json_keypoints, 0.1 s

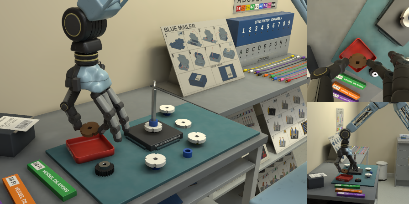R 686 227 88, -1 1 -100, -84 -54 0, 48, tips 0 -37 175, 30 95 176, 0 34 178, -30 95 176. Camera -60 639 505, 70 -60 -38, -65 -76 2
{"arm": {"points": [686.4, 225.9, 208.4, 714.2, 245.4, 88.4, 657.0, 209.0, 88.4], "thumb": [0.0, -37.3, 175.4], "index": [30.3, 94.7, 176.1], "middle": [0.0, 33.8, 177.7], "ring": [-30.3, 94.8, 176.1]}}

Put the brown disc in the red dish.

{"arm": {"points": [686.0, 225.3, 201.2, 708.5, 240.3, 81.3, 663.5, 211.6, 81.1], "thumb": [0.0, -21.0, 171.5], "index": [30.3, 94.4, 176.2], "middle": [0.0, 10.7, 171.3], "ring": [-30.3, 94.5, 176.2]}}
